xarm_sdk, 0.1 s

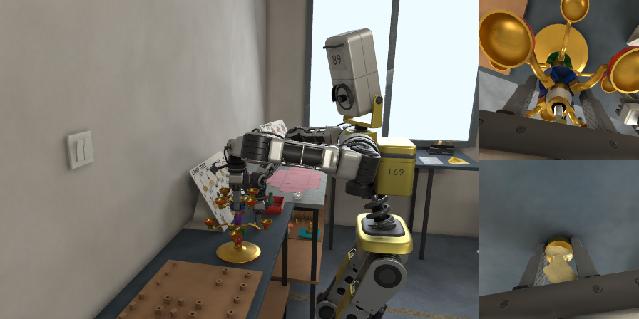R 433 -189 13, -1 0 -100, 30 -95 0, 34. L 459 54 203, 0 0 -100, 17 -99 0, 62. Base. Camera 126 1268 674, 25 -94 -24, -97 -25 -1
right.set_servo_cartesian([432.7, -189.1, 13.4, 179.9, 0.5, 17.4])
right.set_gripper_position(266)
left.set_servo_cartesian([459.3, 53.8, 203.1, -179.9, 0.1, 9.8])
left.set_gripper_position(480)
base.move(0.0, 0.0, 0.0)

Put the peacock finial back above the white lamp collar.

right.set_servo_cartesian([432.9, -189.1, 34.2, 179.9, 0.4, 18.1])
right.set_gripper_position(0)
left.set_servo_cartesian([458.4, 54.1, 219.5, -180.0, 0.0, 9.8])
base.move(-0.2, 0.0, 0.0)
